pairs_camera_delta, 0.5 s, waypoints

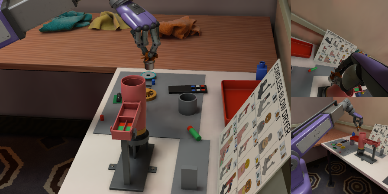R 6 -122 1280, 8 89 45, 76 23 -61, 9, tips 16 37 121, 24 61 122, 7 62 123, -8 29 64, -17 31 56. Base. Camera 795, -4 -87 -49

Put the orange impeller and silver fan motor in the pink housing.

position x=-40 y=+21 z=-72 rotation rx=-0.3 ry=+0.0 rz=+0.1 grip=-9 thumb thumb_x=+1 thumb_y=+16 thumb_z=-7 index index_x=-1 index_y=-7 index_z=-1 middle middle_x=-1 middle_y=-11 middle_z=-4 ring ring_x=+0 ring_y=+0 ring_z=-2 little little_x=+1 little_y=+0 little_z=+1 | base forward=+0 left=+0 turn_left=+0.0
